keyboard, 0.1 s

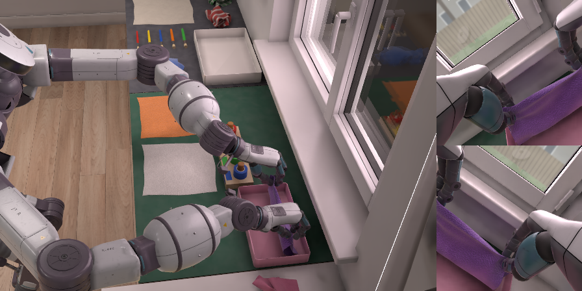R 262 1183 881, 33 94 9, 91 -34 25, 0, tips 22 48 152, 30 68 154, 6 68 153. L 222 1170 1071, 34 94 2, -94 34 -5, 0, tips 22 -51 151, 30 -70 154, 6 -66 153. Base. Camera 1287, 3 69 72, 100 -4 0

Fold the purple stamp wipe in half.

R> f3 L> f4
